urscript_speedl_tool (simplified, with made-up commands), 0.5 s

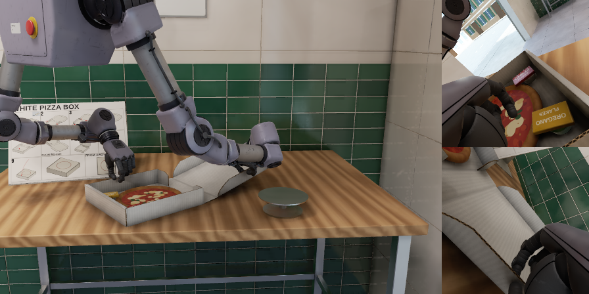R 90 443 1402, 21 89 41, -70 -16 70, 0, tips 15 36 108, 21 51 110, 5 44 63, -12 42 56, -28 39 52. L -329 452 1335, 9 99 -9, -65 13 75, 26, tips 16 -18 108, 23 -75 110, 5 -43 74, -11 -40 66, -27 -38 60. Base. Camera 506, 0 24 97, 100 0 0

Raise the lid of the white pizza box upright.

right: speedl(in_tool([0.014, 0.027, -0.148, 0.00, -0.76, -0.13]), a=5)
right: rq_move(255)
right: set_thumb([0.000, 0.000, 0.000])
right: set_index([0.000, 0.000, 0.000])
right: set_middle([0.000, 0.000, 0.000])
right: set_ring([0.000, 0.000, 0.000])
right: set_little([0.000, 0.000, 0.000])
left: speedl(in_tool([0.000, 0.000, 0.000, 0.00, 0.00, 0.00]), a=5)
left: rq_move(176)
left: set_thumb([0.000, -0.002, 0.001])
left: set_index([0.000, 0.000, 0.000])
left: set_middle([0.000, 0.000, 0.000])
left: set_ring([0.000, 0.000, 0.000])
left: set_little([0.000, 0.000, 0.000])
set_base([0.000, 0.000, 0.000])
